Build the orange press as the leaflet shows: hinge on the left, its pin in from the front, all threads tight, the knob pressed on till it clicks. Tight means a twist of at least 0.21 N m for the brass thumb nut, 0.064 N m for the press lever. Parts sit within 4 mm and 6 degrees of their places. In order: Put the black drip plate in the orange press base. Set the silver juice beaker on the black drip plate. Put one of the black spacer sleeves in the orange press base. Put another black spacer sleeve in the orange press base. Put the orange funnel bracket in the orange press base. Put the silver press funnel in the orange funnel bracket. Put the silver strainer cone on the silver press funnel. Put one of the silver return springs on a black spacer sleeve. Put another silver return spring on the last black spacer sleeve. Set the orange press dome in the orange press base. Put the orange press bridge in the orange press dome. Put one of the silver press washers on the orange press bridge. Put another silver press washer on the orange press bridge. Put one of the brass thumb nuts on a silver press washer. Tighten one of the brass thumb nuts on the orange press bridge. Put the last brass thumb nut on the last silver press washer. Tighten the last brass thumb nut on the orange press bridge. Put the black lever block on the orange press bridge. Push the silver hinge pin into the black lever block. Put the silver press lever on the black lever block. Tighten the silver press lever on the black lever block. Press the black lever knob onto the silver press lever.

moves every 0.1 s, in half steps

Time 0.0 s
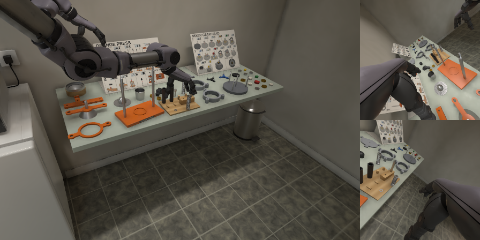C536 R507620470500600500586500551096t515488623i526605624m505606625r484606622l460602603e440555391 L402588516500600500414500449096t515512623i526395624m505394625r484394622l460398603e300530492

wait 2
Rr501490501l500498501
Rr504458494l505476507
Rr505436467l511447495
Rr504447447l512439467
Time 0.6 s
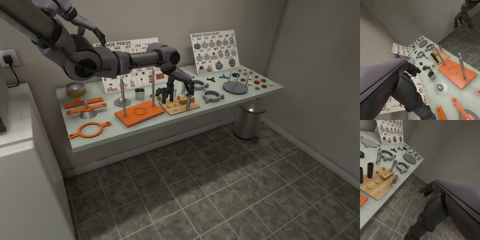C536 R507620470500600500586500551096t515488623i526605624m505606625r488565615l466577610e440555391 L402588516500600500414500449096t515512623i526395624m505394625r484394622l460398603e300530492

Rr501476456l508460453
Rr500496477l502488464
Rr500499493l499501484
Rr500500495l500501494
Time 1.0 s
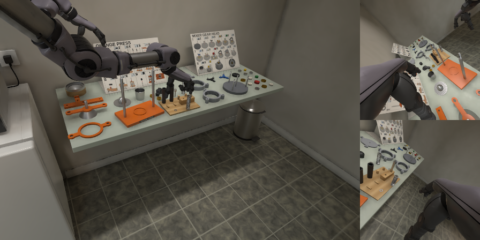C536 R507620470500600500586500551096t515488623i526605624m505606625r489539570l473538563e440555391 L402588516500600500414500449096t515512623i526395624m505394625r484394622l460398603e300530492

L504500483493502497500
L509502455483504496500
L514502431474506493500
L517502418469508490500
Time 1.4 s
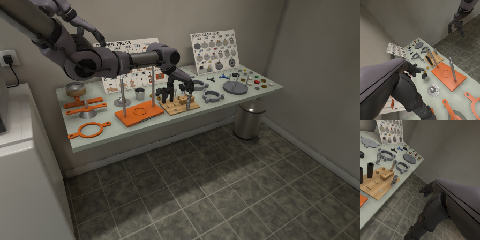C536 R507620470500600500586500551096t515488623i526605624m505606625r489540567l473538560e440555391 L404589507503599489412497452096t515512623i526395624m505394625r484394622l460398603e300533489

L516502417467508491500
L516500413465510489500
L515500411462510488500
L515500411463510490500
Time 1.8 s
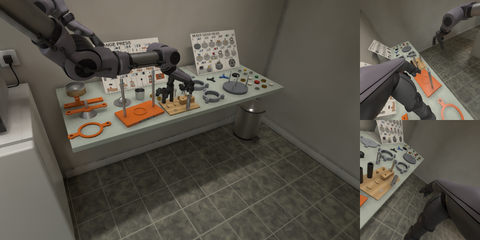C536 R507620470500600500586500551096t515488623i526605624m505606625r489540567l473538560e440555391 L407589488509593464409493459096t515512623i526395624m505394625r484394622l460398603e299540481

L516502406462510488500
L514500407462510488500
L512498405461510488500
L512498405462508488500
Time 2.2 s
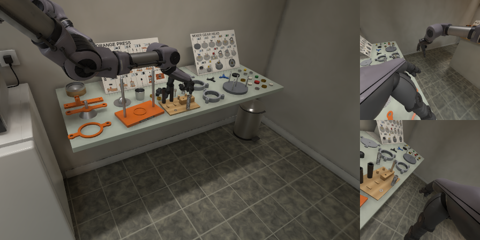C536 R507620470500600500586500551096t515488623i526605624m505606625r489540567l473538560e440555391 L410588466513579440406491468096t515512623i526395624m505394625r484394622l460398603e302550467

L510496406462508488500
L508496406465508489500
L507494412467508491500
L508494414467508491500
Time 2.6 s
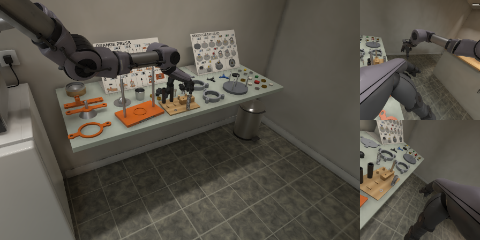C536 R507620470500600500586500551096t515488623i526605624m505606625r489540567l473538560e440555391 L413586446515560421403492476096t515512623i526395624m505394625r484394622l460398603e306558448

L506494425471508490500
L503496440476506493500
L502498463485504497500
hold
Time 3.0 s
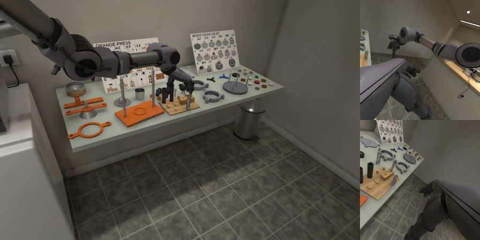C536 R507620470500600500586500551096t515488623i526605624m505606625r489540567l473538560e440555391 L414585432514544412402493481096t515512623i526395624m505394625r484394622l460398603e310561434

hold
hold
L500500500
hold
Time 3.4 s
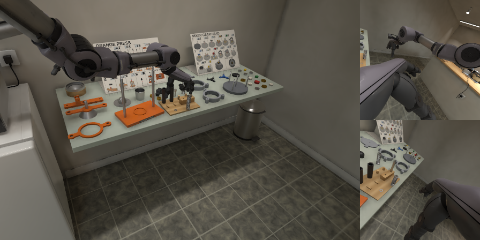C536 R507620470500600500586500551096t515488623i526605624m505606625r489540567l473538560e440555391 L414585432514544411402493481096t515512623i526395624m505394625r484394622l460398603e310561434

R505500497502502498500
R513502493500504492500
R522504487501504487500
R529504481502506483500
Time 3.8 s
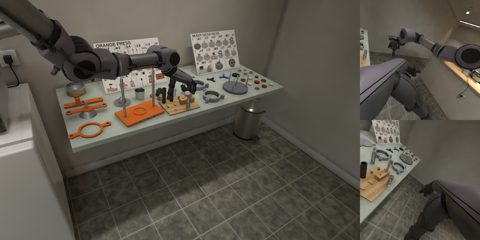C536 R510620468507600501587494548096t515488623i526605624m505606625r489540567l473538560e439555390 L414585432514544411402493481096t515512623i526395624m505394625r484394622l460398603e310561433

R536504476504506479500
R541502473504506472500
R546500469505506468500
R548496467506504464500
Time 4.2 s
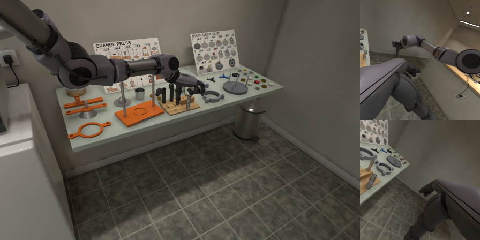C536 R520620462527596504586474544096t515488623i526605624m505606625r489540567l473538560e438558386 L414585432514544411402493481096t515512623i526395624m505394625r484394622l460398603e310561433

R546492465508500461500
R541488464509496459500
R532482466509492457500
R527474472511486457500 L500500500500500498500
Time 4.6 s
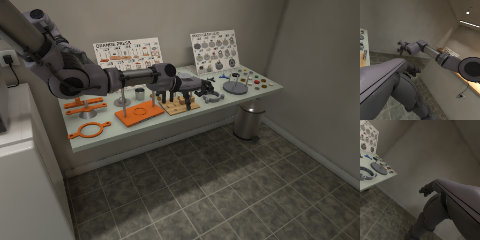C536 R530616455555583512572446545096t515488623i526605624m505606625r489540567l473538560e434563381 L414585432514544411402494481096t515512623i526395624m505394625r484394622l460398603e310561434

R519464484514478460500
R508456492514472462500 L500500500500500500500
R497454497513466464500
R482462500509462474500e482514475
